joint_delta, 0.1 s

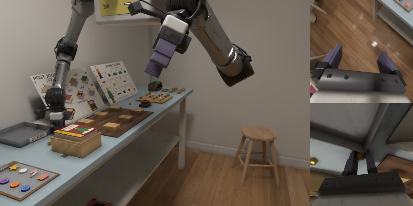R joints -8 47 -49 98 26 -57 -88, 211 -314 14, 0 0 -100, -71 -70 0, 24. L joints -18 29 26 143 42 -94 144, 330 380 384, 55 -8 -83, -63 -70 -34, 94. Torso joints 681. Base. Camera 758 720 443, -75 -61 -26, -63 78 -1

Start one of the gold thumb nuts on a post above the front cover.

R500500500500500500500476 B500500500
